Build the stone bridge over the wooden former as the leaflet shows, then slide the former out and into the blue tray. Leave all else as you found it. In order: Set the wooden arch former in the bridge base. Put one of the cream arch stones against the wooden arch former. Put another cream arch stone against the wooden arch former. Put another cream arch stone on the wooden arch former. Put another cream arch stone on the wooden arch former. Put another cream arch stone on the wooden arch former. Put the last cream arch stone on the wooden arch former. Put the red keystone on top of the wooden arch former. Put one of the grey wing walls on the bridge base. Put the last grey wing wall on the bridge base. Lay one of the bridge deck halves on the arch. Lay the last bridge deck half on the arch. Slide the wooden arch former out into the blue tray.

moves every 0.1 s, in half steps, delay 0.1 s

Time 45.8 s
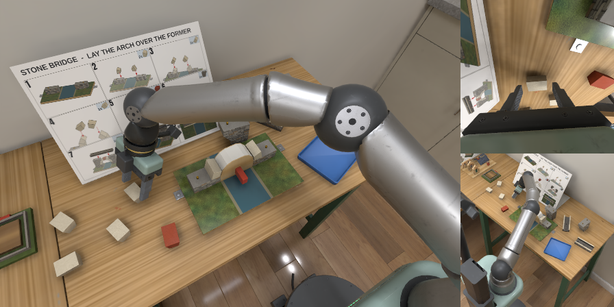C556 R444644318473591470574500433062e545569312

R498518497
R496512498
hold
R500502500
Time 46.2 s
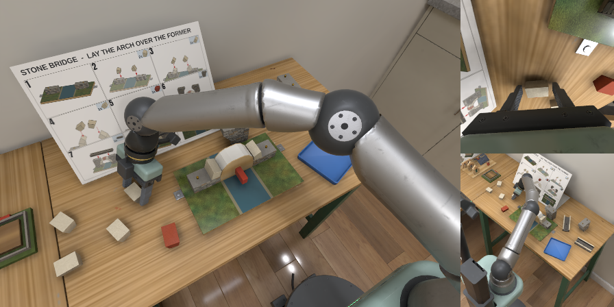C556 R444649317473591470574500433062e544571312

R500500500500500500460
R501500502500500500460
R500500500500500500460
R500500500500500500490
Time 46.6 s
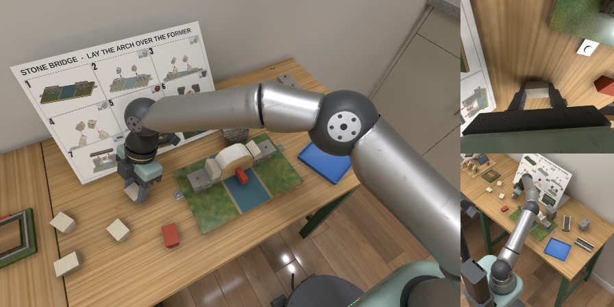C556 R444649317473591470574500433043e544572312

R500496500500500500490
R504480502502500496490
R509462503506502491500
R529450508511506481500
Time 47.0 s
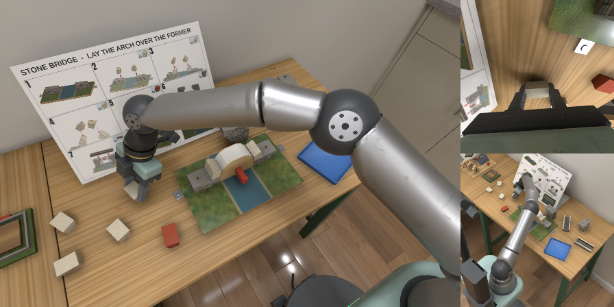C556 R444645317475593472573499432043e544569311

R548446515516510473500
R563448516518510472500
R574454519519510471500
R581460522519512471500
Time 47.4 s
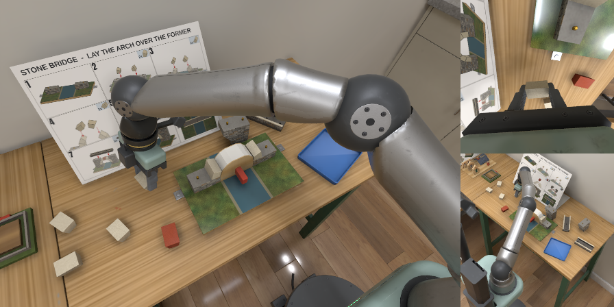C556 R455635320490598484568494427043e545560306

R582464521521512470500
R585466521521510470500
R585470521522510471500
R587474525522512471500e523462480
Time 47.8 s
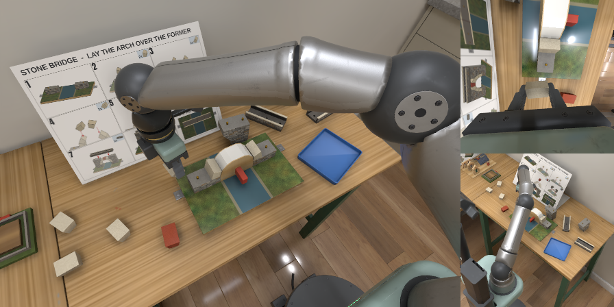C556 R476626326513599502559493420043e552545299

R585480524523512473500
R576492522523510473500
R566502517524510475500
R545516514522508479500
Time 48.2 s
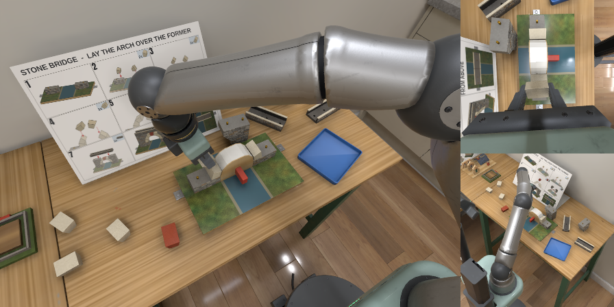C556 R491624330531594515552496415043e555540296

R524524508515506483500
R509520503508504490500
hold
R502500499
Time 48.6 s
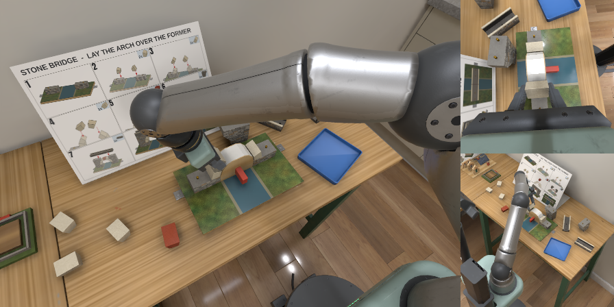C556 R496627332540589522548500412043e552541294

hold
R500502500
R501510502
R503520501
R503520501
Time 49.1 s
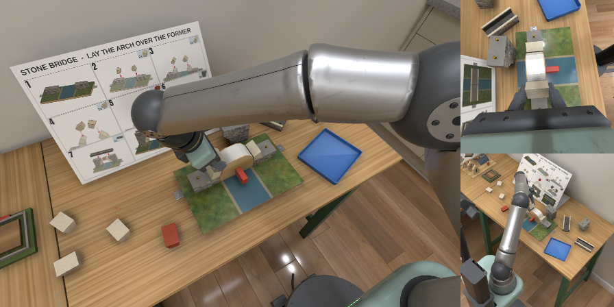C556 R496628332540589522548500413043e552541294

R501514502
R500508500
R500504500500500500519
hold
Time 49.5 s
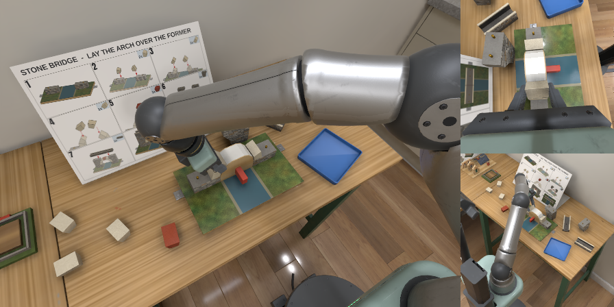C556 R496632332540589522548500412043e551542295

hold
hold
R499496498
R492478495
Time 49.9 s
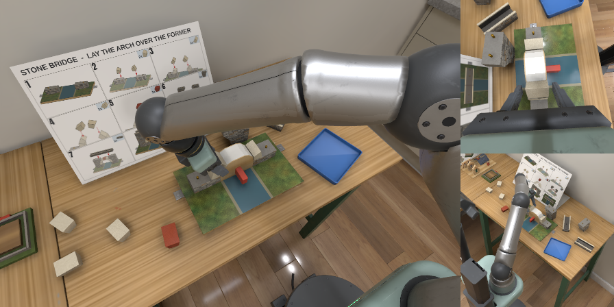C556 R496632332540589522548500412062e551542295

R484462489498496501500
R461468473493480504500
R438482456490464507500
R424496445490456507500
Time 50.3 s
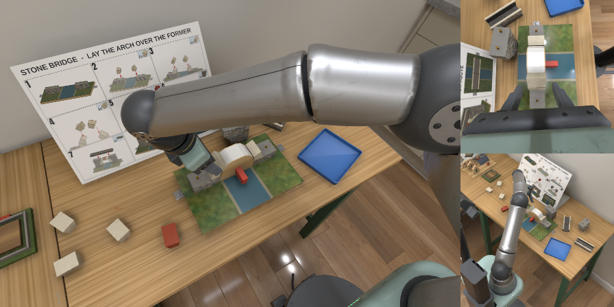C556 R488625326534591524561498421062e550541292

R418506439490452507500
R414512434490450507500
R414514434492450505500
R415516436494450506500
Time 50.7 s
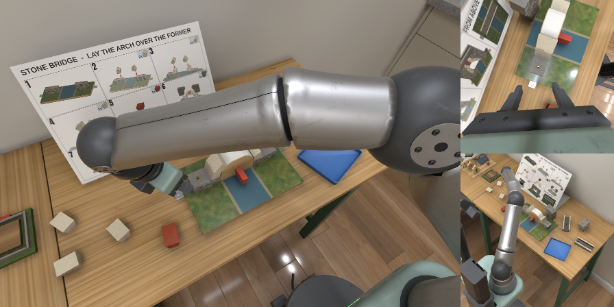C556 R469627312521594527586496449062e543545288

R415518436496450505500
R417516437499450506500
R414518437499450506500
R415516436500450504500e463540476
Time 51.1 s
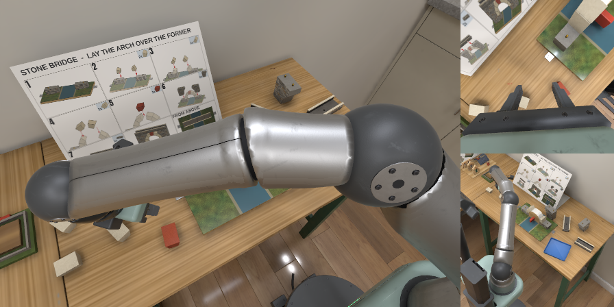C556 R453630299508595530598498480062e537551283

R414518434503450505500
R415518436503450505500
R417518437505450504500
R419520441508450505500
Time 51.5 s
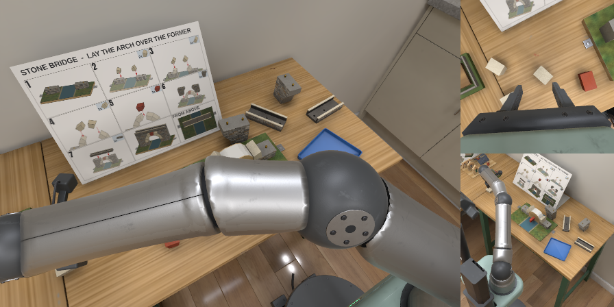C556 R434634285494594532598500518062e528560276

R424522445510452505500
R441524460509458503500
R459524477508468502500
R480516491506482501500
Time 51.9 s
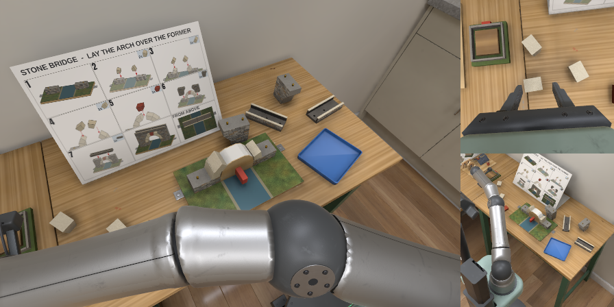C556 R419640274480592534585500552062e520573266

R493506497
hold
hold
R499516503
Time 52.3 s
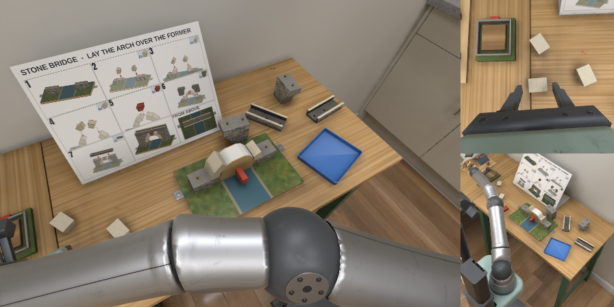C556 R418641273479591534584499554062e519574266

R497532507498498501500
R497536507
R497526507
R497518502
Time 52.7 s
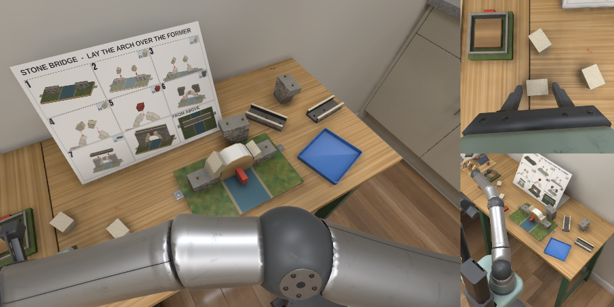C556 R418647275478592533583500555062e519576267

R498514501
hold
hold
R501500502500500500460
